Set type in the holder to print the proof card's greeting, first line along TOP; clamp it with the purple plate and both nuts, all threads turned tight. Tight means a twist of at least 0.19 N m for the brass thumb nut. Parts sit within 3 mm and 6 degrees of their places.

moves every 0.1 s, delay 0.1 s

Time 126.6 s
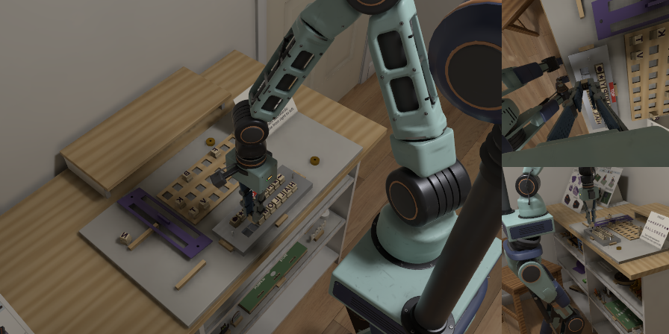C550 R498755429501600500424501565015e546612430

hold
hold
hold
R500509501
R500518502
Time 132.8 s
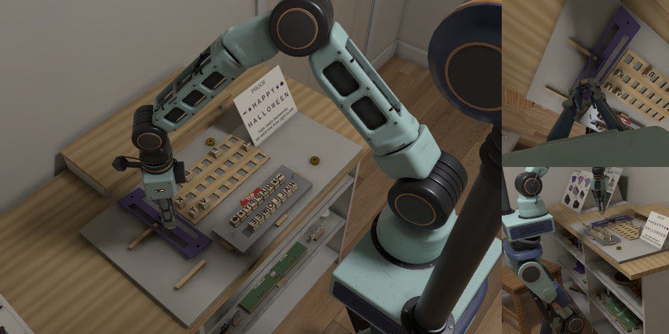C550 R453752425499600501484498599015e520624424

R555501502500473498500
R555501501500473498500
R552501501500475499500
R544502502500479499500
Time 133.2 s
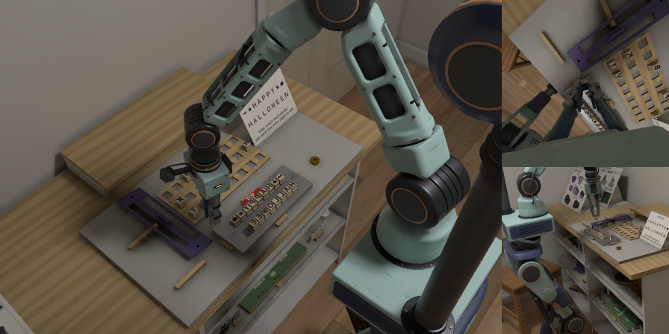C550 R478752425500600501446499584015e535616427

R534504501499483499500
R521506501499489499500
R511507500500495499500
R504507500500498499500
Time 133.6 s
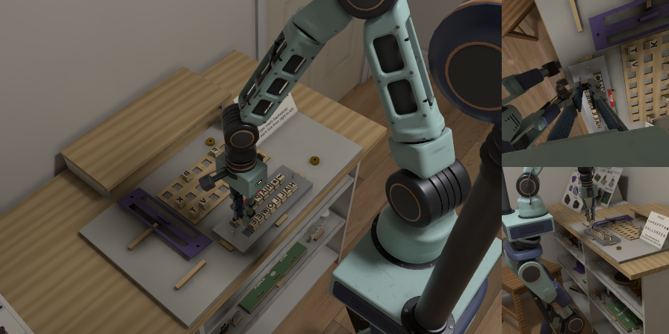C550 R493754426500600500426499567015e543612427

R501507500
hold
hold
hold
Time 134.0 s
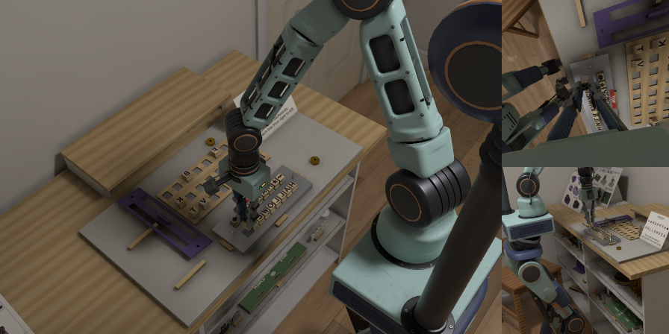C550 R494757425501600500424500565015e542613428

R500509500
R500518499
R500518499
R500512500
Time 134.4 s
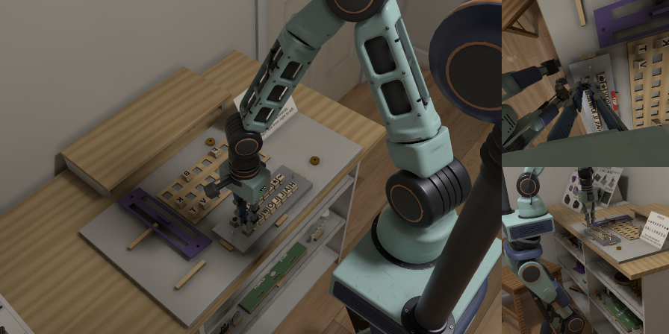C550 R494760425501600500424500565015e539615429

R500509500
R500508500
hold
hold
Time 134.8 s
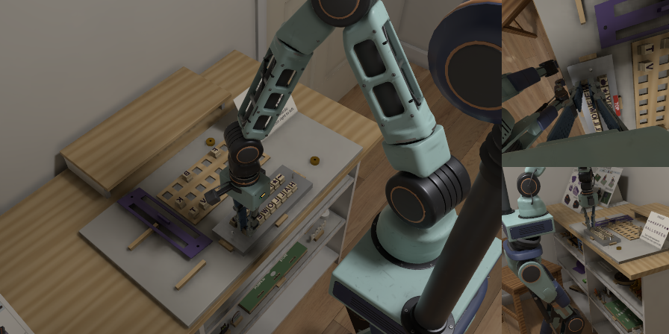C550 R494765425501600500424500566015e535617430

R500501500500500500510
R500501500500500500509
hold
hold
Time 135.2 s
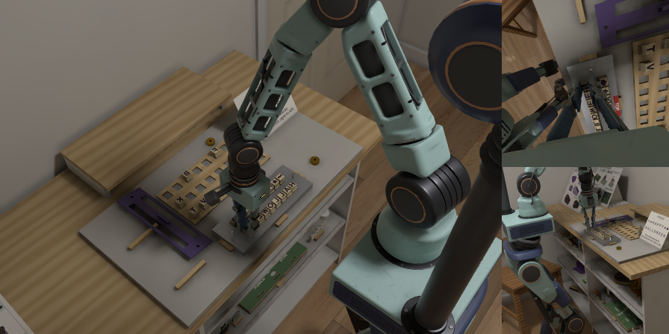C550 R494765425501600501424500566023e535618430

R500498500
R500491500
R498484501500502500500
R486481504500513500500
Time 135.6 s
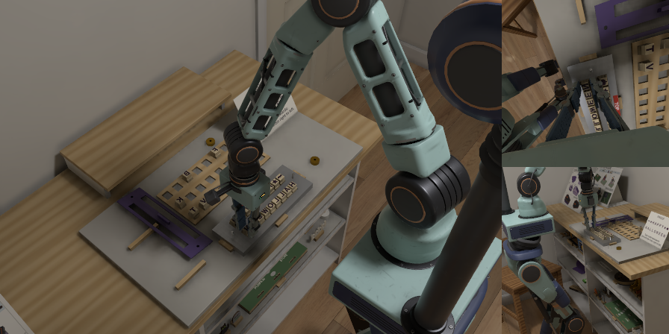C550 R494764425501600501424500565024e536617430

R471482507500525500497
R458489509500536500497
R451496510500543500500
R448500511500546500500e471517499
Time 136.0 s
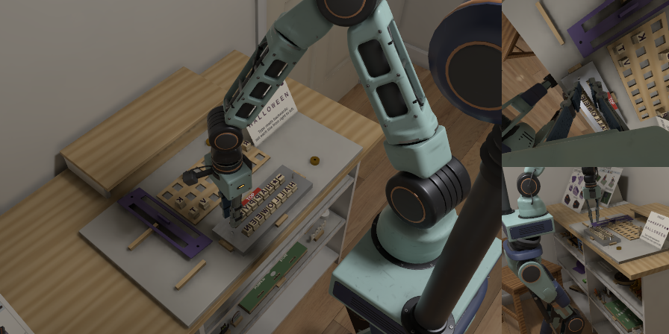C550 R483756428501600501451500587021e535616428

R448501512500547501500
R449500512500547501500
R451500511500544501500
R456503510501538501500
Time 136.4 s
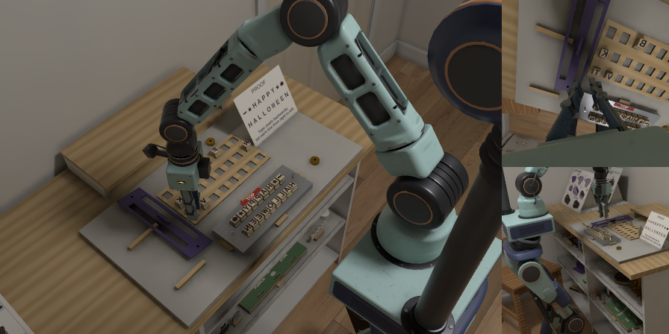C550 R460756433501600500520500598021e521624426

R465505508501531501500
R477507505500521501500
R488508503500511501500
R496507502501504501500
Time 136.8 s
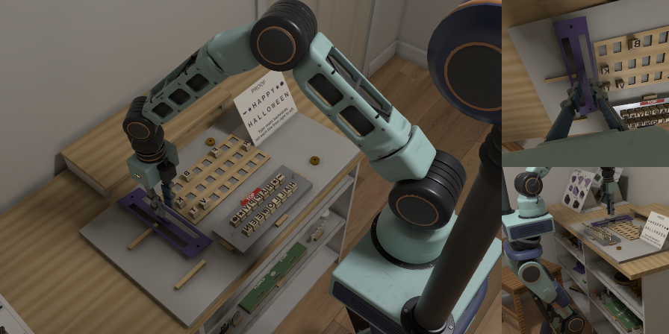C550 R445758437501600500562499578021e511633424

R499505500
R500504500500500500500
hold
hold
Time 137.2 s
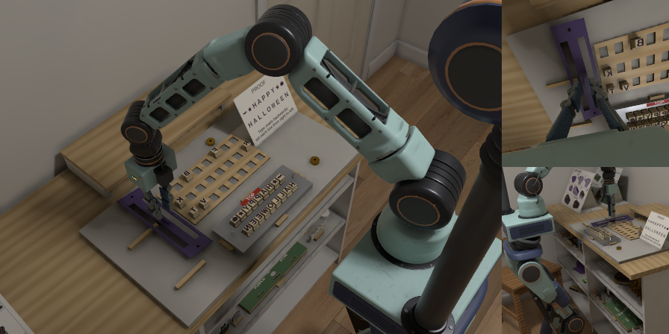C550 R444761437501600501565499576021e509635423

hold
R501508502492499507500
R501516503486499512500
R502515504490500509500
